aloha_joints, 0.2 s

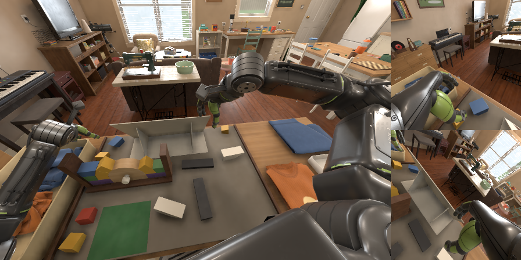R joints 104 62 -84 128 76 -80 58, 429 -197 1077, -1 0 -100, 98 17 -1, 63, tips 15 8 124, 24 85 125, 7 86 125, -10 40 66, -21 39 60. L joints 46 36 -34 96 17 -81 86, 634 279 964, 42 -26 -87, -66 -75 -9, 61, tips 15 -9 124, 24 -85 125, 6 -85 125, -10 -40 66, -21 -39 60. Torso joints 410. Base. Head -20 45. Camera 99 -28 1387, 66 -24 -71, -34 -94 0
[0.805, 0.636, -0.592, 1.677, 0.298, -1.422, 1.492, 0.64, 0.015, -0.009, 0.124, 0.024, -0.085, 0.125, 0.006, -0.085, 0.125, -0.010, -0.040, 0.066, -0.021, -0.039, 0.060, 1.820, 1.080, -1.471, 2.232, 1.324, -1.395, 1.012, 0.65, 0.015, 0.008, 0.124, 0.024, 0.085, 0.125, 0.007, 0.086, 0.125, -0.010, 0.040, 0.066, -0.021, 0.039, 0.060, 0.410, 0.000, 0.000, 0.000, -0.349, 0.785]

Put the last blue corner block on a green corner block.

[0.842, 0.543, -0.659, 1.499, 0.267, -1.353, 1.488, 0.64, 0.015, -0.009, 0.124, 0.024, -0.085, 0.125, 0.006, -0.085, 0.125, -0.010, -0.040, 0.066, -0.021, -0.039, 0.060, 1.820, 1.081, -1.471, 2.233, 1.325, -1.395, 1.012, 0.66, 0.015, 0.007, 0.124, 0.024, 0.086, 0.125, 0.007, 0.085, 0.125, -0.010, 0.040, 0.066, -0.021, 0.039, 0.060, 0.410, 0.000, 0.000, 0.000, -0.348, 0.785]
